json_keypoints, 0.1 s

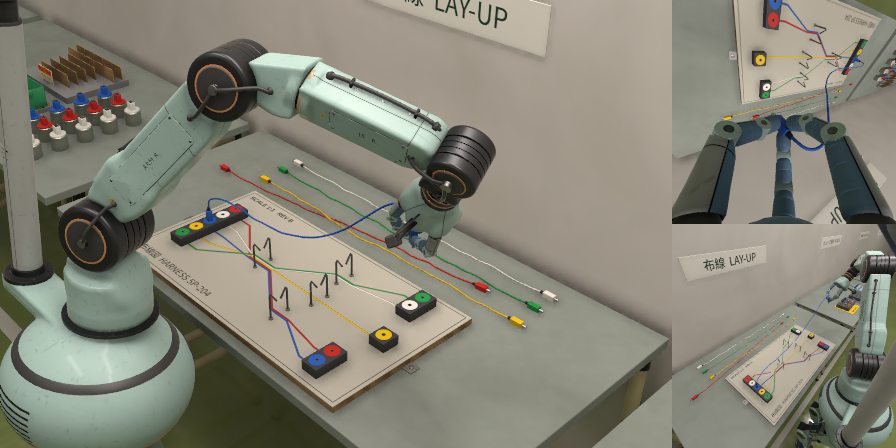R 308 -386 296, 26 54 -80, 32 73 60, 9, tips 0 -13 144, 10 6 146, -12 6 146. Base. Camera -582 -1177 1044, 57 63 -52, 73 -68 -1
{"arm": {"points": [277.3, -450.8, 392.1, 303.8, -396.4, 287.4, 313.2, -374.9, 305.1], "thumb": [0.0, -13.3, 144.2], "index": [10.3, 5.6, 145.6], "middle": [-11.6, 6.2, 146.3]}, "base": [0.0, 0.0, 0.000]}

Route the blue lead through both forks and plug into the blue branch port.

{"arm": {"points": [245.9, -448.6, 393.9, 274.7, -394.9, 289.7, 284.4, -375.7, 305.7], "thumb": [0.0, -9.3, 142.1], "index": [-12.8, 0.5, 132.4], "middle": [12.2, 0.0, 132.3]}, "base": [-0.1, -0.2, 0.000]}
